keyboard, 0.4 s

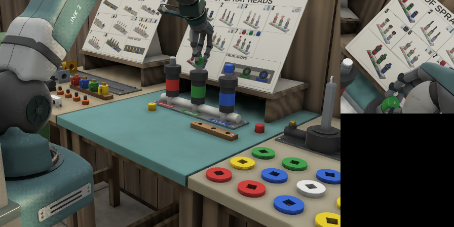R 92 234 1248, -3 100 8, 60 -4 80, 14, tips 14 32 124, 31 58 125, 8 64 125. Base. Camera 413, 0 32 95, 100 -1 0

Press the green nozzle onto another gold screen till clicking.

> a1 f13 s1 x13 thumb -1 1 -1 index 0 3 2
